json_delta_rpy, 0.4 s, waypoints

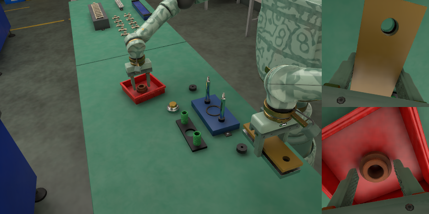R 586 -315 31, 0 0 -100, 100 -2 0, 57. L 392 311 153, -1 0 -100, 100 -3 -1, 56. Base. Camera 774 669 687, -21 -75 -62, -94 33 -8

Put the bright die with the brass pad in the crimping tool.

{"right": {"position": {"x": -0.5, "y": -0.4, "z": 18.0}, "rotation": {"roll": 0.0, "pitch": -0.2, "yaw": 0.0}, "grip": 0.53}, "left": {"position": {"x": -0.3, "y": -0.5, "z": 4.3}, "rotation": {"roll": 0.1, "pitch": -0.1, "yaw": 0.0}, "grip": 0.41}, "base": {"forward": 0.1, "left": -0.1, "turn_left": 0.0}}
